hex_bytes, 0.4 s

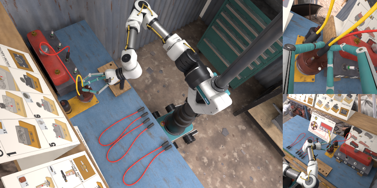R -177 1026 466, -89 41 -18, -26 -15 95, 9, tips 0 -21 199, 3 4 196, -6 5 198. Camera 1218, 12 91 39, 99 -13 0

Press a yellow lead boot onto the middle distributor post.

80380B7A07A07C886CEAC8007B180084882D8087C1820801
